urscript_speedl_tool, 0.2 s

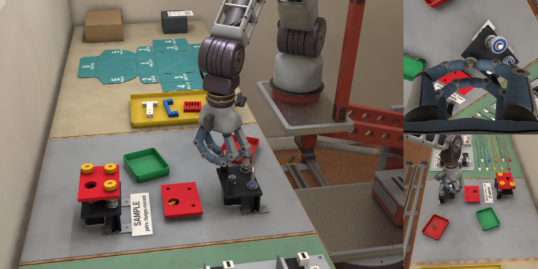R 41 606 943, 0 100 2, 80 1 -61, 18, tips 18 -17 131, 18 17 130, -18 6 130, -18 -6 130. Camera 1502, 0 50 87, 100 0 0

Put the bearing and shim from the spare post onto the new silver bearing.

speedl(in_tool([0.001, 0.000, -0.049, 0.00, 0.00, 0.00]), a=5)
rq_move(248)
set_thumb([0.000, 0.000, 0.000])
set_index([0.000, 0.000, 0.000])
set_middle([0.000, 0.000, 0.000])
set_ring([0.000, 0.000, 0.000])
